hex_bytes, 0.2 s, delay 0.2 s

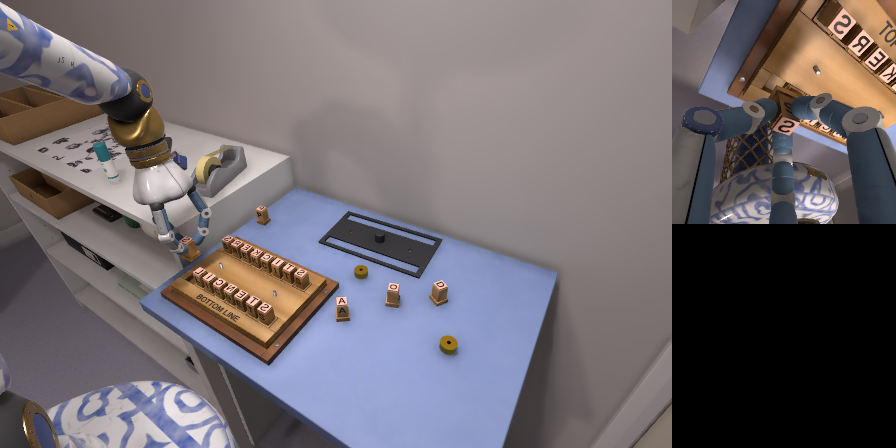R -286 408 517, 11 98 -14, 87 -16 -47, 16, tips 0 -15 145, 15 7 145, -15 7 146. Base. Camera 510, -3 60 80, 100 6 0

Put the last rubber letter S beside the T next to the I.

7FB7EB85C8067F9814FDD800800800800800800800800800800800800
